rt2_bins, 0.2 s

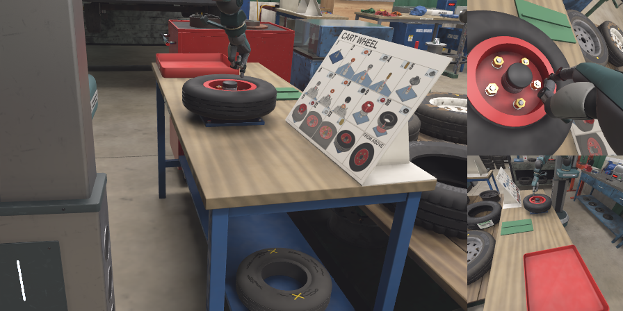R 557 -473 965, -15 15 -98, 69 -69 -21, 0, tips 33 78 95, 29 109 121, 5 40 64. Base. Camera -790 -230 1261, 91 -17 -39, -16 -99 5

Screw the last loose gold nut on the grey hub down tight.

0 128 128 128 128 128 128 218 122 92 151 121 127 130 129 130 132 128 128 128
